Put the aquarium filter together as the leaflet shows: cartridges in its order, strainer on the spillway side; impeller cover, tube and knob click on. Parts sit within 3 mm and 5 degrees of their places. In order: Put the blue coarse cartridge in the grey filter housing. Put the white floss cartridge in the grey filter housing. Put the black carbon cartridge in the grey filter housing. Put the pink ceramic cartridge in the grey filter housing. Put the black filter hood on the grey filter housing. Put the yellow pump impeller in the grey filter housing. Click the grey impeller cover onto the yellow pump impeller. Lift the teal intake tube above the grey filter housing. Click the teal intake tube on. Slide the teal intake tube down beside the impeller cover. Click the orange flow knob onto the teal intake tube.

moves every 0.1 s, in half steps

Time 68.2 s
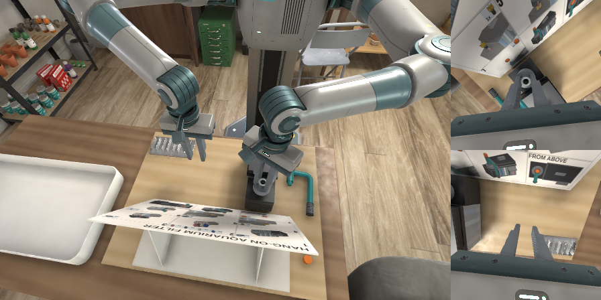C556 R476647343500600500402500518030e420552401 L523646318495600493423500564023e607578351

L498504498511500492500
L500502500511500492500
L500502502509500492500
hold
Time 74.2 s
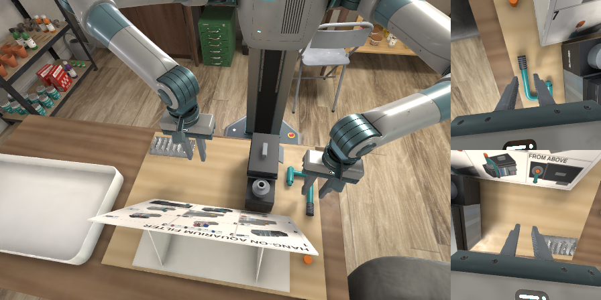C556 R476647343500600500402500518030e420552401 L561663318495600498403495523038e641587356

L502550502
L502534502
hold
hold
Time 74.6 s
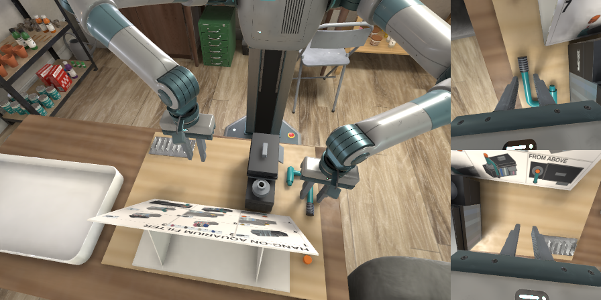C556 R476648343500600500402500518030e420552401 L562669318495600499403495522038e641591357

L501500504498500500462
hold
hold
hold
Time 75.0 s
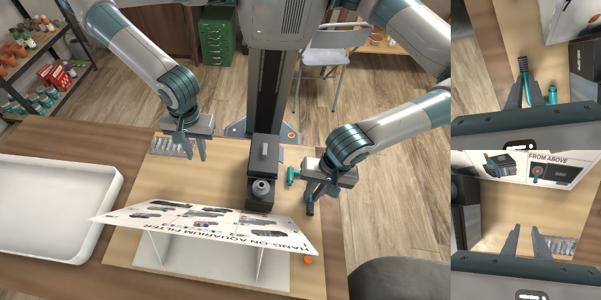C556 R476647343500600500402500518030e420552401 L562670318495600498403495522016e641591357

R502496502 L500496502
R513484502497504494500 L500476502500500500500
R527468501493508487500 L500450502502498500500
R545446499490512480500 L499422504508490500500
R561430500486516472516 L500408508515480501500
